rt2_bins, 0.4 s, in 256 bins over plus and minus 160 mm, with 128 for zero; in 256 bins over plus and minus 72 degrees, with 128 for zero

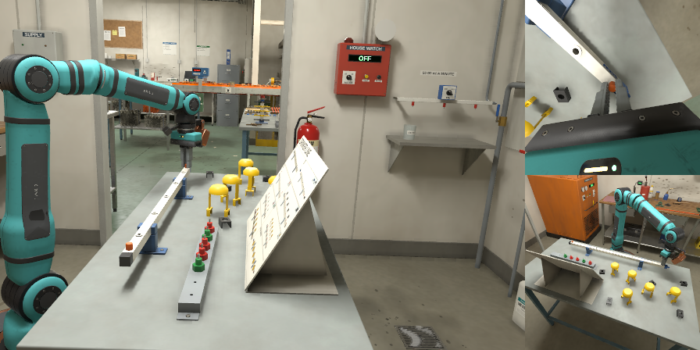R 331 510 87, 1 2 -100, -94 33 0, 12. Camera 865 -1007 446, -16 96 -24, 98 17 4

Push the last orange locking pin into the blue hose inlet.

0 129 128 128 128 128 128 190
